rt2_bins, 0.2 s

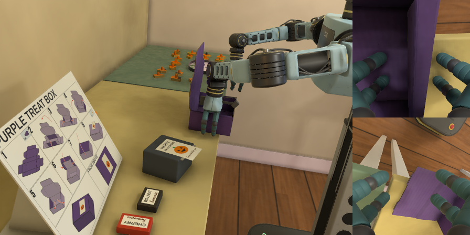R 398 -297 903, -3 21 -98, -42 88 21, 59, tips 19 -36 121, 19 40 125, -19 35 120, -19 -40 125. L 460 103 862, 0 6 -100, 2 100 6, 63, tips 19 40 123, 19 -39 123, -19 -40 123, -19 39 123. Base. Camera 409 1276 1406, 14 -91 -40, -98 -19 8

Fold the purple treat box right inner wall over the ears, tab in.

0 116 110 108 138 137 78 169 128 130 126 128 124 125 128 126 127 128 133 124 128 128 128 128 128 128 85 128 128 128 128 128 128 128 128 128 128 128 128 128 128 128
